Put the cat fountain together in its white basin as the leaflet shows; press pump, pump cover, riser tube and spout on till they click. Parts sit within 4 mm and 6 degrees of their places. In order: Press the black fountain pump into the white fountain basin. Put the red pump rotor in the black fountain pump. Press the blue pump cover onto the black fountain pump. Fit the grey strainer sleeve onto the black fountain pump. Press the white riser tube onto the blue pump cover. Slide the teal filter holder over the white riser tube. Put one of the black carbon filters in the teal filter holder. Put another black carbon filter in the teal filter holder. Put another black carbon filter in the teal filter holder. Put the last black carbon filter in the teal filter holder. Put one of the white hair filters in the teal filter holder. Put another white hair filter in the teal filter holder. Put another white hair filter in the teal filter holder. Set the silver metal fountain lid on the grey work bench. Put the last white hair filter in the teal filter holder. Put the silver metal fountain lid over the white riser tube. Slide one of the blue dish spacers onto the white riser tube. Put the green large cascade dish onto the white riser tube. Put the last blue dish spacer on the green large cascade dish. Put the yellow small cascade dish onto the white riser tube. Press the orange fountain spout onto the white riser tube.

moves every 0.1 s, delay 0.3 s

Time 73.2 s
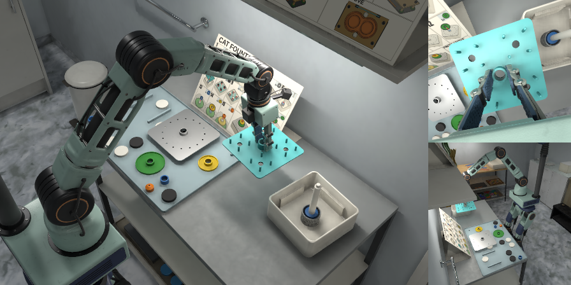C546 R541744485514599508556499417031e468633436

R538490464500502500500
R538493464
R538496464
R534503469
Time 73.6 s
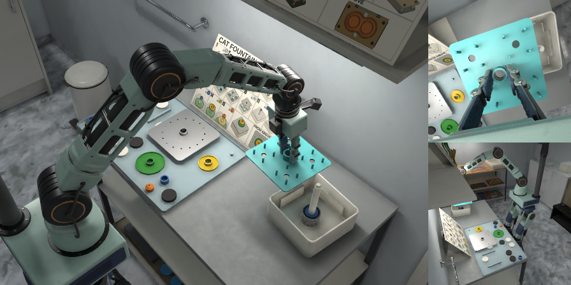C546 R558740469514599508555499416031e475636429

R528509474500501499500
R516513485
R506513494
R501508499
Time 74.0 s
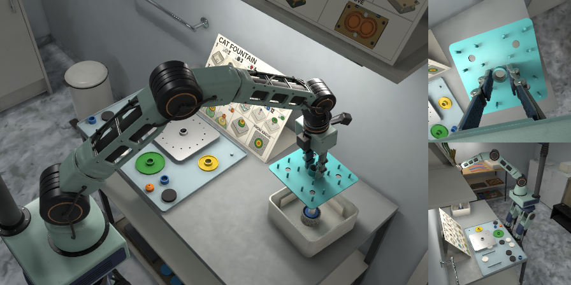C546 R573741455514599508554500416031e483643424

R500503500
hold
hold
hold
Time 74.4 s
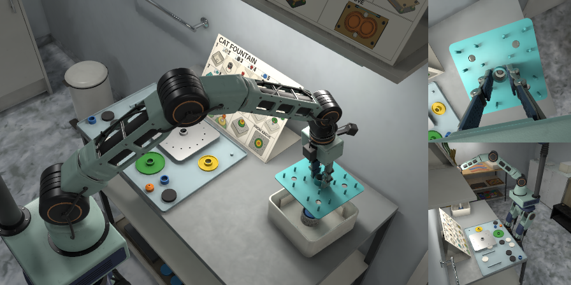C546 R574745454514599508554499416031e485645423

R499501500
R499503500
R500504500
R500505500
R500505500
R499505500
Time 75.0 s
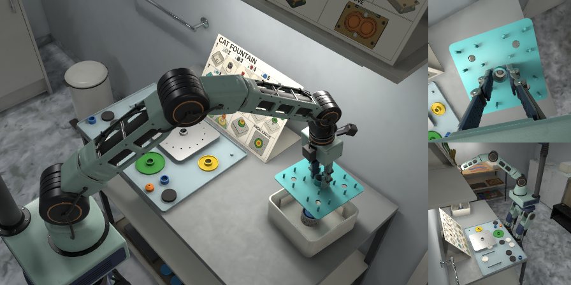C546 R574746454515599508554499416031e485645424

R499505500
R500505500
R500505500
R500505500
